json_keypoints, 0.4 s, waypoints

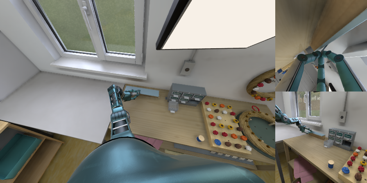R 592 -203 88, 17 -92 -34, 42 -25 87, 2, tips 0 -10 154, 7 4 154, -9 5 153. Base. Camera 102 -26 772, 59 -21 -78, -33 -94 0
{"arm": {"points": [571.7, -92.0, 129.5, 587.0, -200.3, 78.8, 596.3, -205.7, 98.1], "thumb": [0.0, -9.6, 153.8], "index": [7.2, 4.2, 153.5], "middle": [-8.8, 5.1, 153.1]}, "base": [0.0, 0.0, 0.000]}

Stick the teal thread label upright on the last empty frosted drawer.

{"arm": {"points": [570.2, -91.7, 149.5, 590.5, -203.0, 108.1, 597.2, -206.8, 126.6], "thumb": [0.0, -2.9, 151.7], "index": [5.2, 3.3, 151.0], "middle": [-4.3, 2.4, 150.7]}, "base": [-0.2, 0.0, -0.001]}
